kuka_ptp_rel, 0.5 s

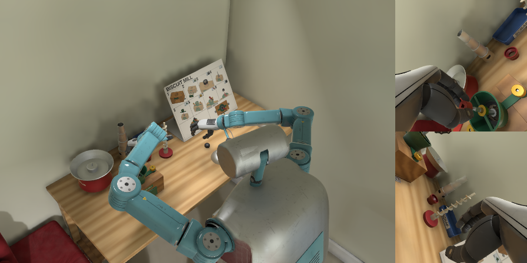R joints 97 67 -86 117 48 -38 28, 611 -242 142, 43 0 -90, 74 57 36, 39, tips 15 20 124, 21 74 126, 4 73 125. L joints 123 21 -98 88 69 -85 67, 632 109 204, -2 19 -98, -100 -5 1, 12, tips 15 -31 124, 21 -58 125, 4 -59 125. Torso joints 173. Base. Camera -279 704 1290, 52 -55 -66, -71 -70 2

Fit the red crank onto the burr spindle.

R: PTP_REL {A1 -0.10, A2 -0.04, A3 -0.04, A4 -0.08, A5 -0.09, A6 0.08, A7 0.03}
R: GRIP(39.2)
L: PTP_REL {A1 -2.14, A2 7.75, A3 2.52, A4 4.66, A5 3.05, A6 13.55, A7 -23.60}
L: GRIP(0.0)
